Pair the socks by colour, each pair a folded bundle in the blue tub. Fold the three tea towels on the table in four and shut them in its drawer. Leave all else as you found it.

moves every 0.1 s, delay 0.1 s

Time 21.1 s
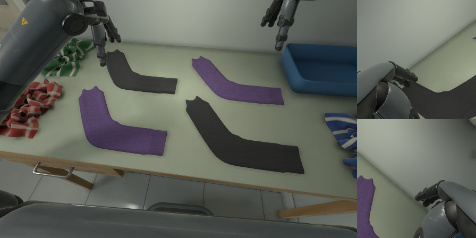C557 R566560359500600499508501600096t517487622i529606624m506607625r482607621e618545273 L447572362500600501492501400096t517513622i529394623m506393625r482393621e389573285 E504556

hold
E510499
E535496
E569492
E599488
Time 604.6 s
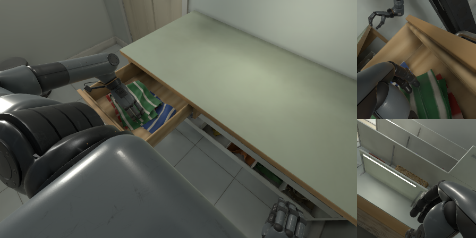C558 R573633258552524582513403520021t517528624i525566625m506566624r486565621e548596140 L444652358507600506429500571072t517498624i528408625m506409625r483409621e397563304 E543557

hold
L500500499500501501500
L499500498501501502500
L497500497501502503500m500499500
L496500496501504503500
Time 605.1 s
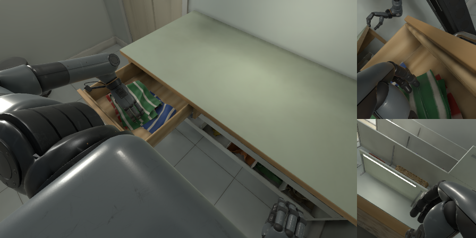C558 R573633258552524582513403520021t517528624i525566625m506566624r486565621e548595140 L444652357505600507430498572072t517498624i528408625m506409624r483409621e397562304 E543557

L496501496501505502500
L496501496501504501500e499495500
L497501496500503500500e500496502
hold
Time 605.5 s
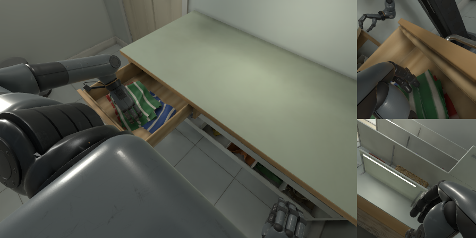C558 R573633258552524582513403520021t517528624i525566625m506566624r486565621e548596140 L442653356503600508435495576073t517498624i528408625m506408624r483409621e396560304 E543557

Lm500500501
hold
hold
L500498500
L500495500500500501500
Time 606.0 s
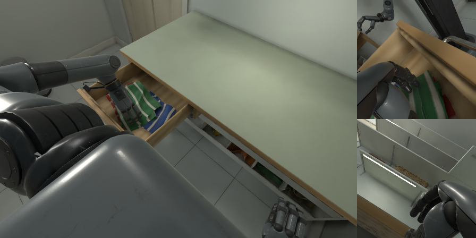C558 R573633258552524582513403520021t517528624i525566625m506566624r486565621e548595140 L442652356503600508436496576073t517498624i528408625m506408625r483409621e396560304 E543557

L501491500499500502500
L502488501498499503500
L503487504498498504500
L503488508497498505500
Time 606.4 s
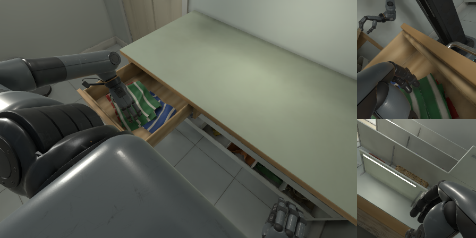C558 R573633258552524582513403520021t517528624i525566625m506566624r486565621e548595140 L443647357498600505434494575073t517498624i528408625m506408625r483409621e397557305 E543557

L503489512497498505500
L503491513497498505500
L503494510497498504500
L502496507498499503500
